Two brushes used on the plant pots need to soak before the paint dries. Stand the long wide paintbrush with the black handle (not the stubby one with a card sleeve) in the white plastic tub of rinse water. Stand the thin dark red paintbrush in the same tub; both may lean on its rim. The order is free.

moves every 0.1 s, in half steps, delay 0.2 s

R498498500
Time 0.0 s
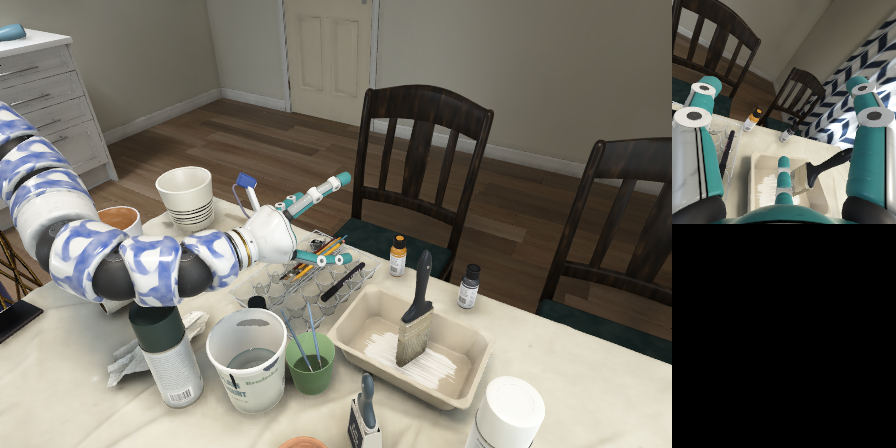C536 R494597393575507565566488425142t500418647i571541647m429541647e388580386

R498498500
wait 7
Rt500497499i499499500m501499500
Rt500484491i496498500m504498500
Rt500480488i485491505m515491505
Rt500481487i485491504m515491504
Rt500485488i485491504m515491504
Rt500490491i485491502m515491502
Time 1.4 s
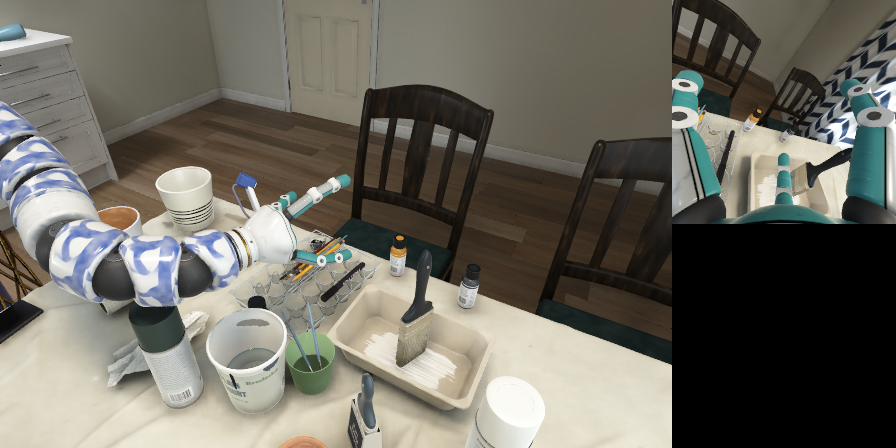C536 R494597393575507565566488425142t500399635i559534650m441534650e388580386

Ri484491501m516491501
Ri485491500m515491500
Rt500499499i485491499m515491499
Ri488493498m512493498
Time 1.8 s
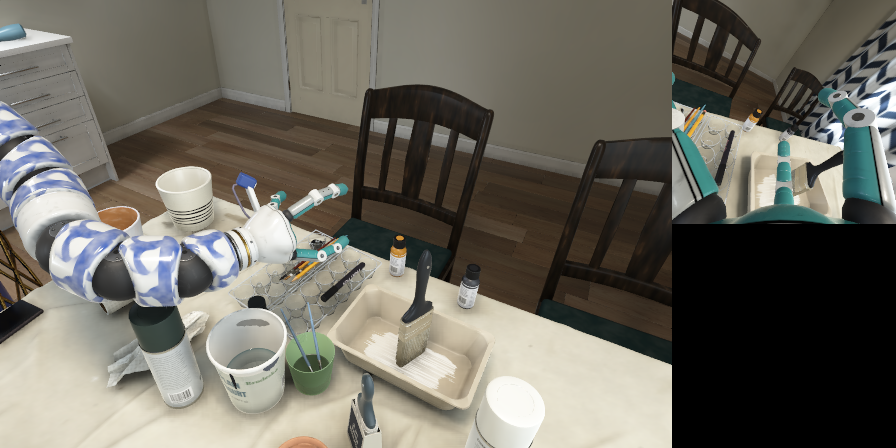C536 R494597393575507565566488425121t500389627i541523652m459523652e388580386

Ri490495498m510495498
Ri493496498m507496498
Ri494497497m506497497
hold
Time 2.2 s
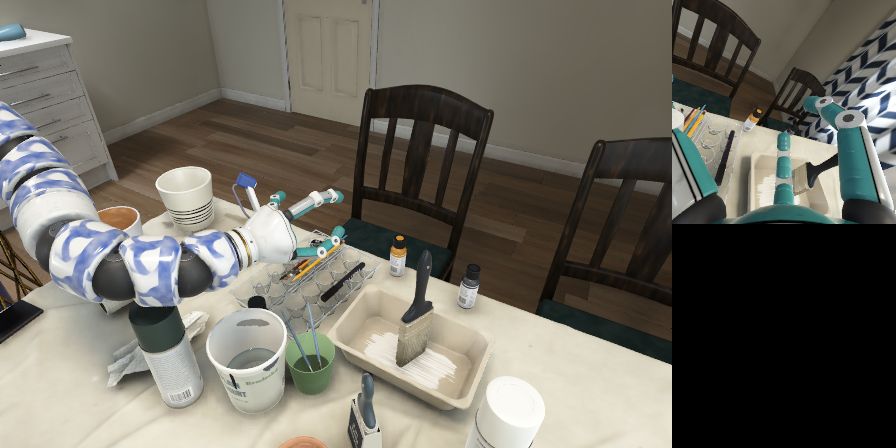C536 R494597393575507565566488425101t500389626i528516650m472516650e388580386

Ri497498498m503498498
hold
R496496501
hold
R495496503
R497496503
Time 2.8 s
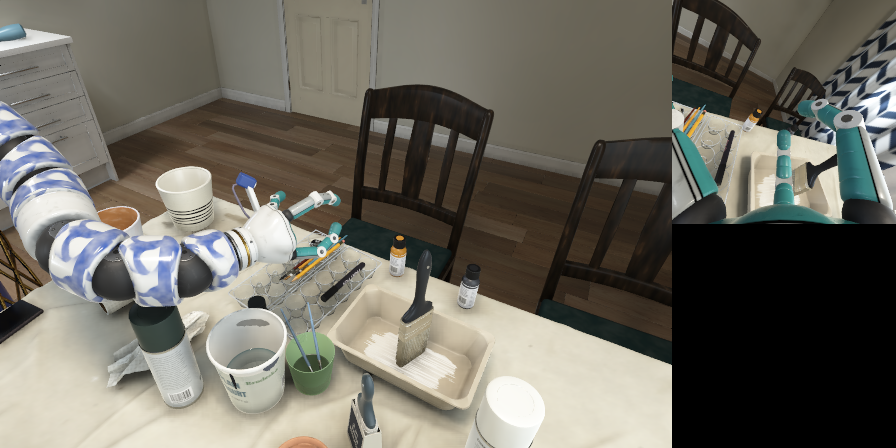C536 R494597393575507565566488425094t500389626i523513647m477513647e388580386

hold
hold
hold
R502490510489504505500
R507482521478508510500
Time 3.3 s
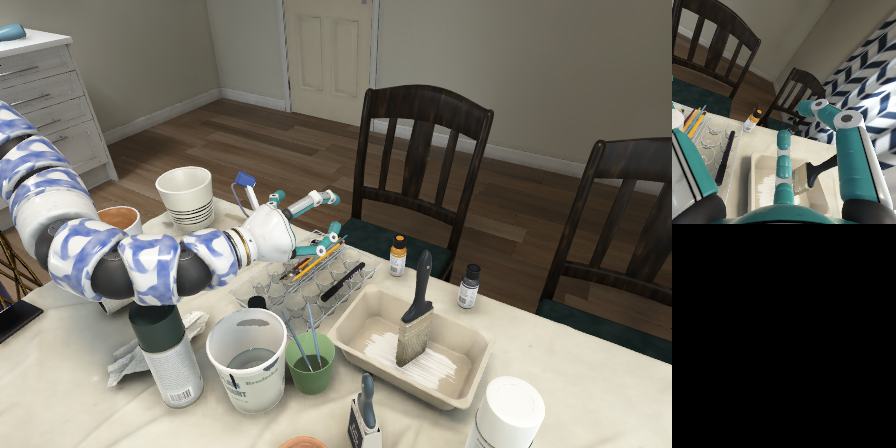C536 R494597393575507565566488425094t500389626i523513647m477513647e388580386

R511474534466512513500e503454578
R510476541462514514500e508436597
R510484541461516516500e513422608
R508494541459518517500e511422609
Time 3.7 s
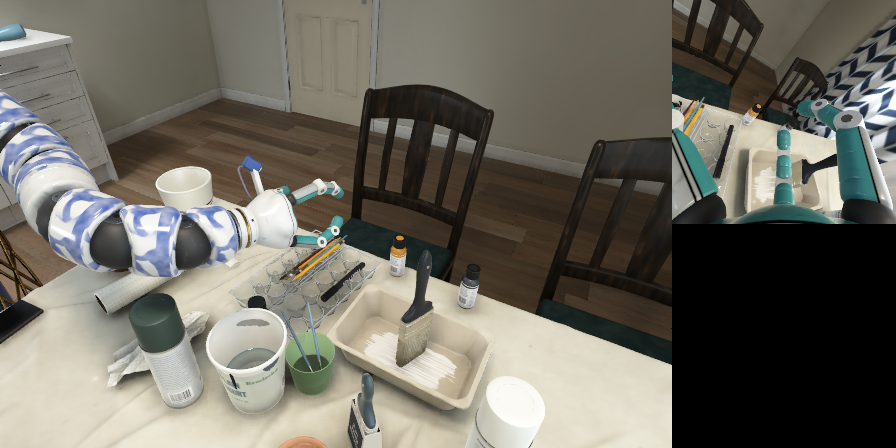C536 R496594397578522559563480425094t500389626i523513647m477513647e389574397

R508504541461516518500e505426602
R508510539461516516500
R508516541463516517500
R508518541461516516500
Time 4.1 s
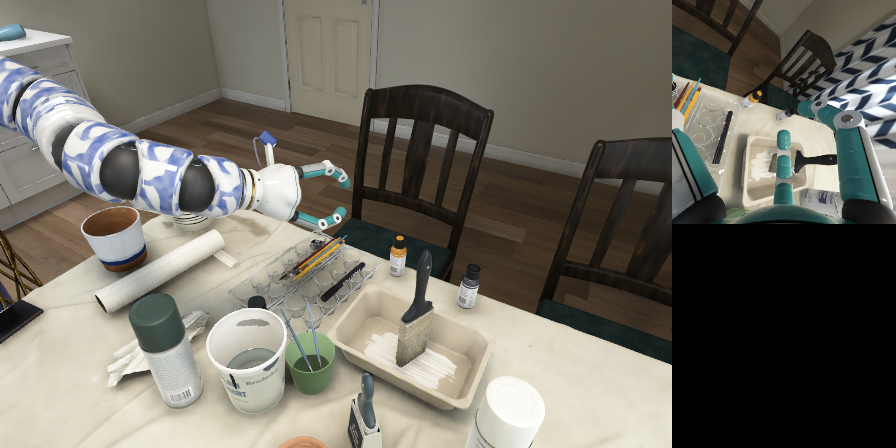C536 R498594403579542544558469425094t500389626i523513647m477513647e390562413

R508518541459516517500
R509518543459518517500
R509518545457518517500
R510518547457518517500e496488567
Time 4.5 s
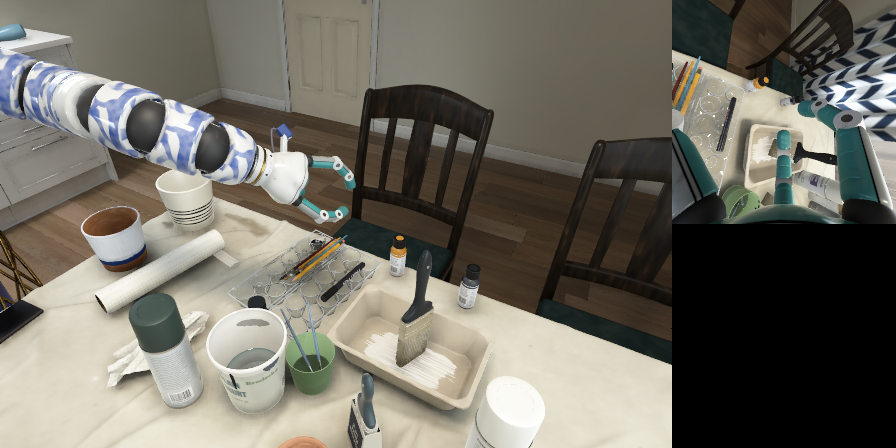C536 R500599408577558526556457429094t500389626i523513647m477513647e388558425

R511518545457516517500e501492560
R509520545457516517500e505498554
R511518545457516517500
R511518545457516517500
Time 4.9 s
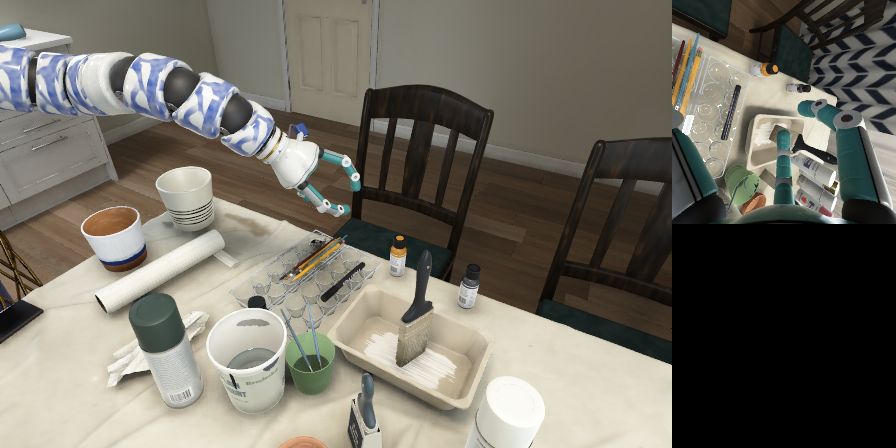C536 R501603414573569506554448434094t500389626i523513647m477513647e388556433

R511518543459516517500
R511520545459516517500
R512528540461516516500
R512548538461516516500
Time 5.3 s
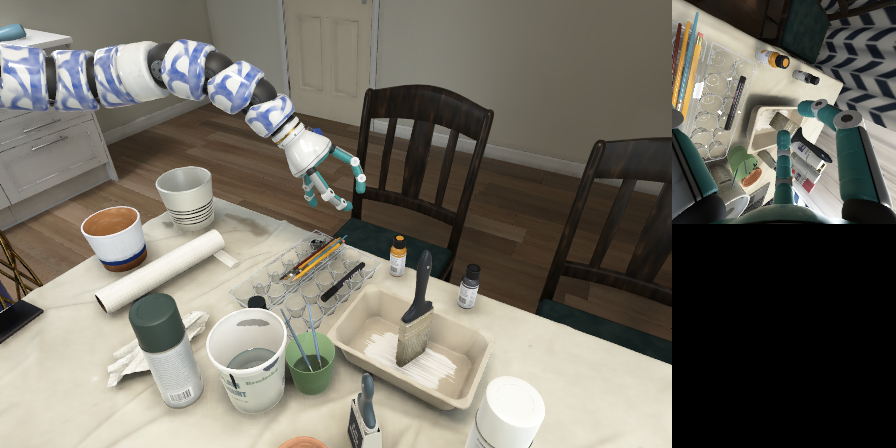C536 R504607422563574478555437445094t500389626i523513647m477513647e393557442

R507566529468512512500
R504576517479508507500
R498568507491504504500
R497542505
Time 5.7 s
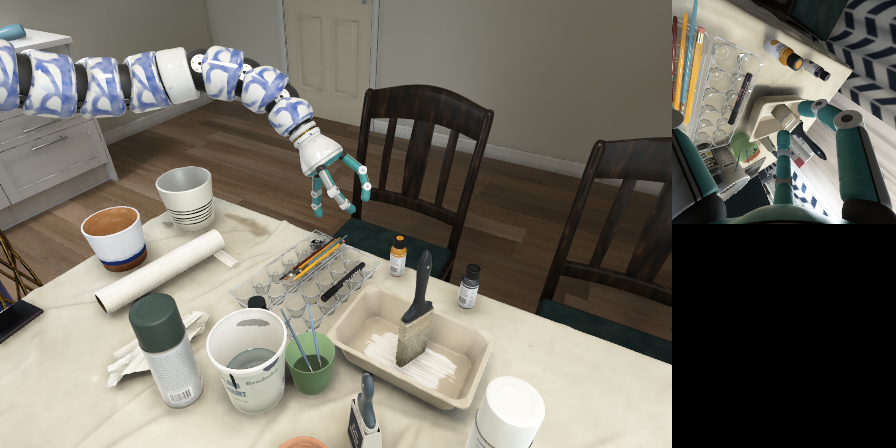C536 R506617426556571457555430455094t500389626i523513647m477513647e401562444

hold
hold
hold
hold
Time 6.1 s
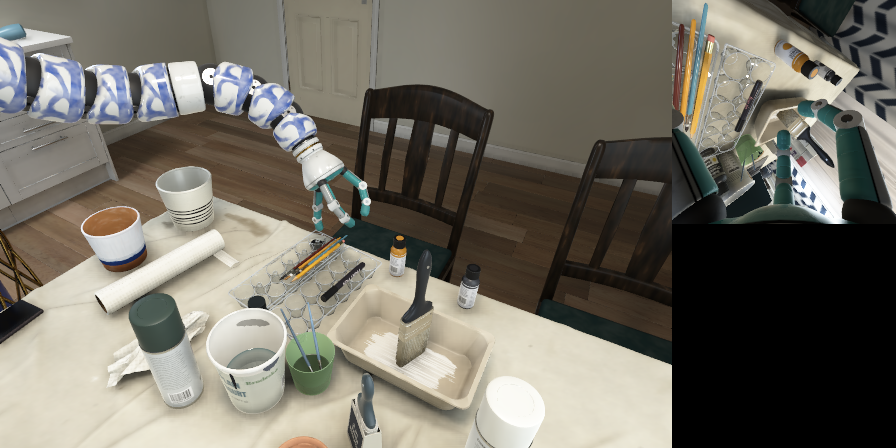C536 R506623427555572456556430455094t500389626i523513647m477513647e403564443

R507510488500500502500
R515522478
R516536475
R508540484
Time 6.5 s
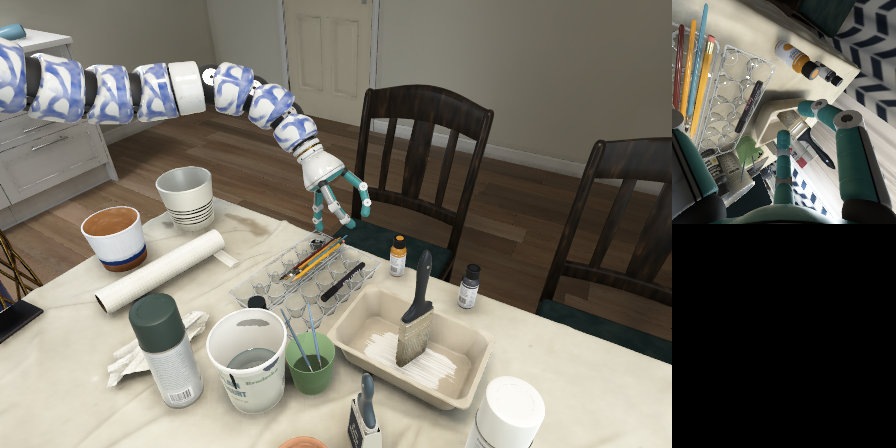C536 R507624425554572456556431455094t500389626i523513647m477513647e404564441

R502532491
R497520497
hold
R497502503
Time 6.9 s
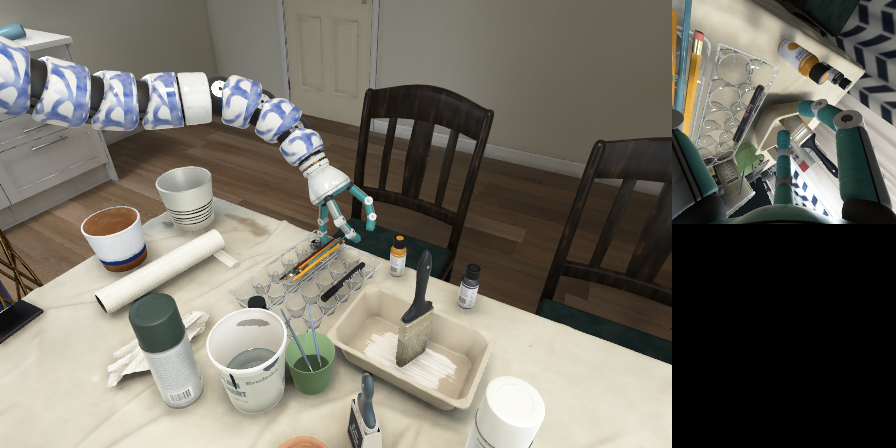C536 R509630423554572456556431455094t500389626i523513647m477513647e407566438

R502498508
R508498515
R513498519
R516498521
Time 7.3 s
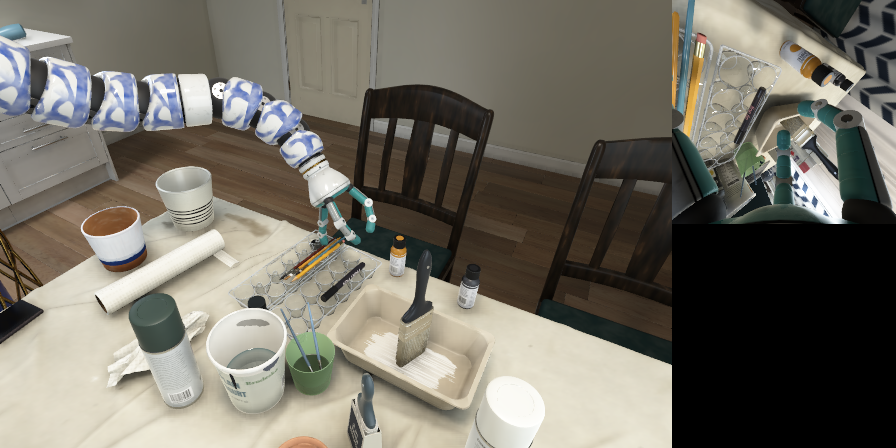C536 R509631424554572457556431455094t500389626i523513647m477513647e408566438

R516496521t500499500
R513496517
R507498513t500499500
R502498508
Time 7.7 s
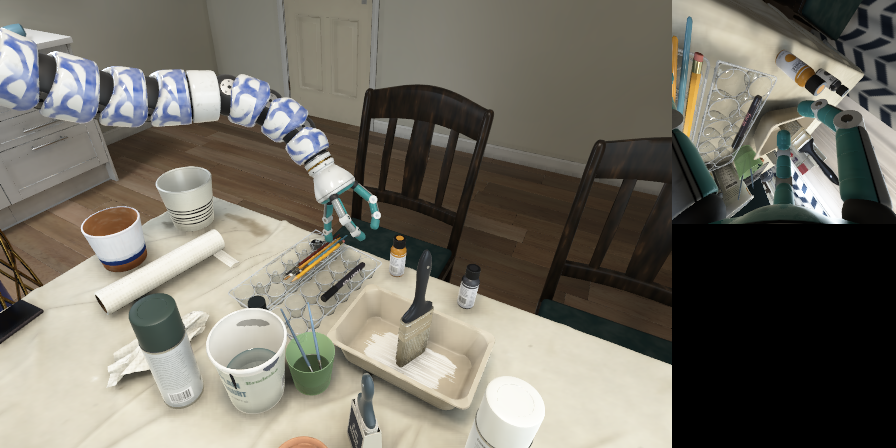C536 R512630427554572457557431455093t500390629i523513647m477513647e412564439

R499492504
R494484501t500497498
R486478495t500495496
R475476490t500496496
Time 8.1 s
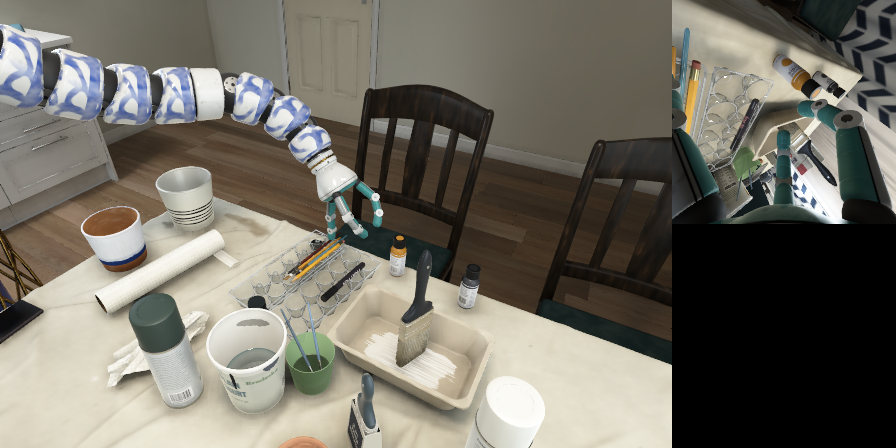C536 R513630428554572457557431455095t500387626i523513647m477513647e412563439

R469476485
R469476483t500500499
R476486487498502500500
R486494493t500499499
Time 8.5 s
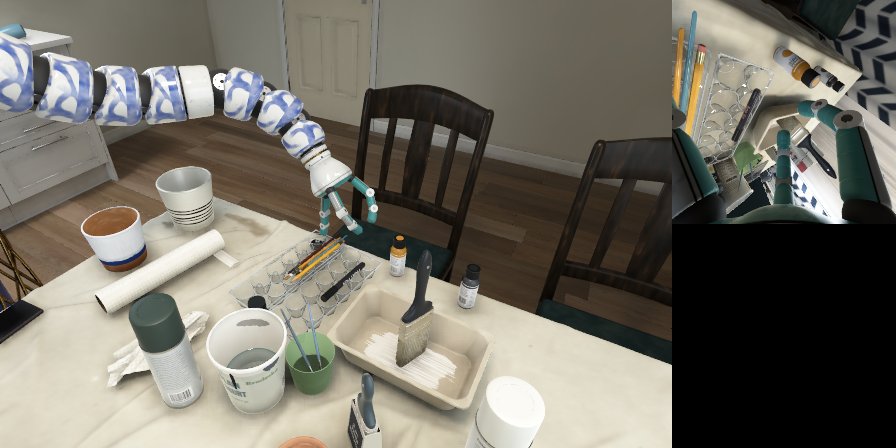C536 R508626425554573457557431455098t500383623i523513647m477513647e406564440

hold
hold
hold
Rt500513512i522513502m478513502
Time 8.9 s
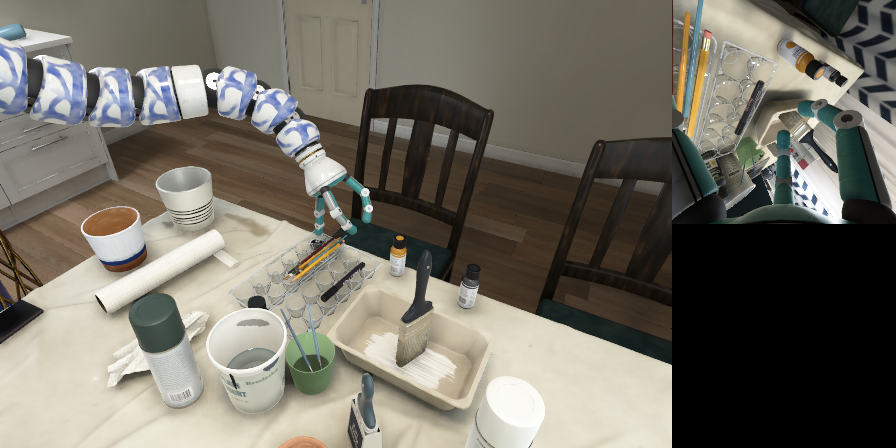C536 R507625424553573456557431455098t500382622i523513647m477513647e405565441

Rt500531523i543525501m457525501
Rt500529520
Rt500520512i525515497m475515497
Rt500509504i513508496m487508496
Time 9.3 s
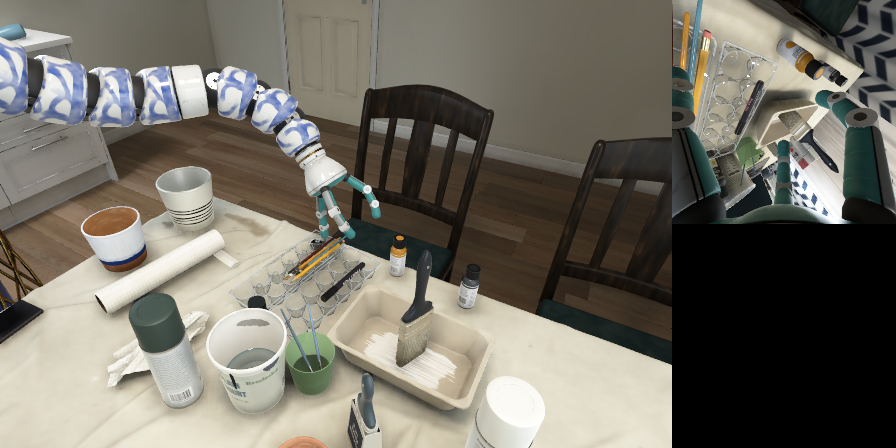C536 R507625424553572456556431455135t500408642i558533650m442533650e405565441

Rt500504502i507504498m493504498
hold
Rt500501501
hold
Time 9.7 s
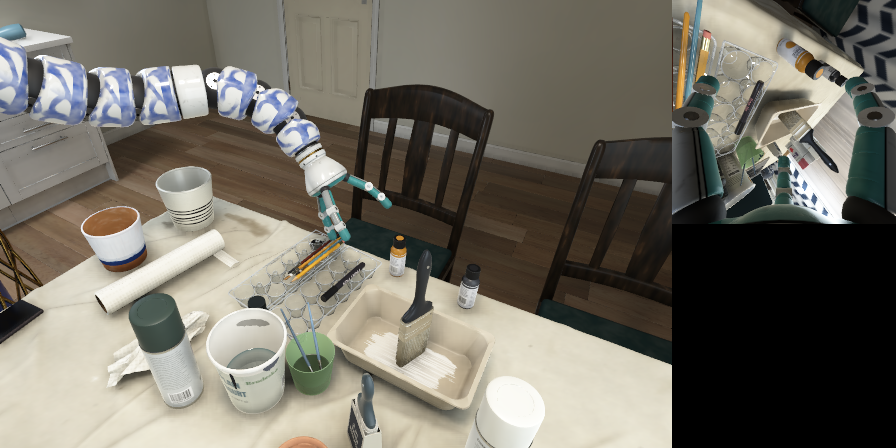C536 R507625424553572456556431455142t500417646i571541647m429541647e405565441

Rt500493496i500500499m500500499
Rt500482488i493496502m507496502
Rt500480487i485491505m515491505
Rt500481486i485491504m515491504
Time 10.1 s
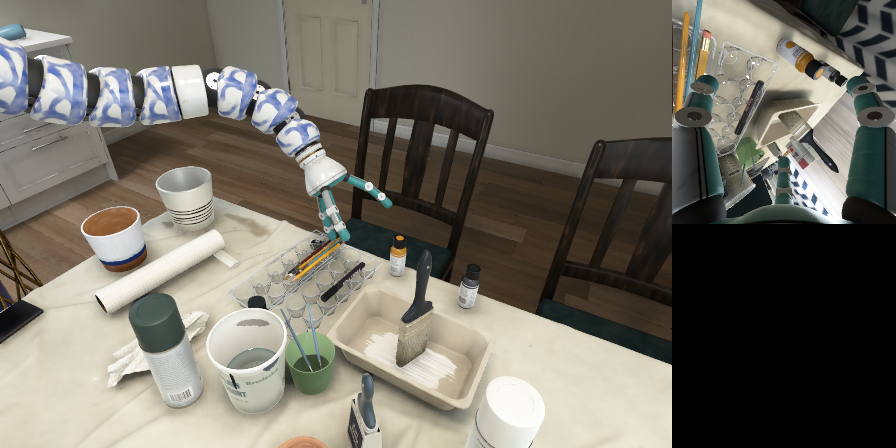C536 R507625424553572456556431455142t500409642i569540647m431540647e405565441

Rt500489491i485491504m515491504
Rt500492493i484491502m516491502
Ri484491501m516491501
Rt500498498i484491500m516491500
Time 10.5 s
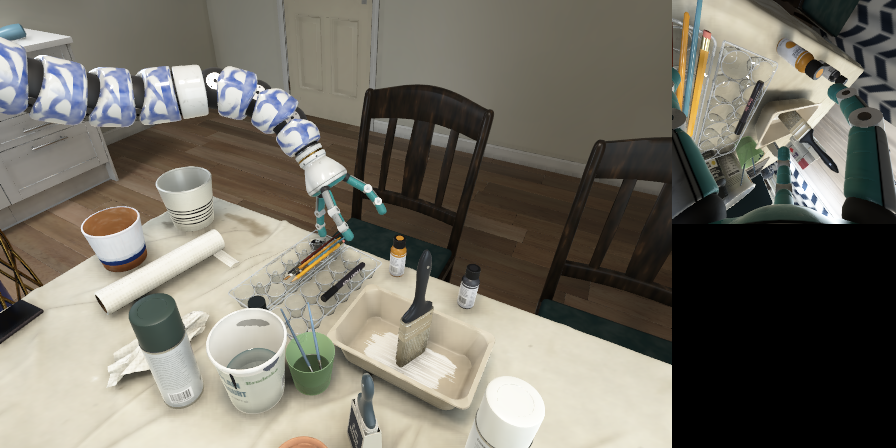C536 R507625424553572456556431455135t500390628i551529652m449529652e405565441

Ri486492499m514492499
Ri489494498m511494498
Ri492495498m508495498
Ri493496498m506496498
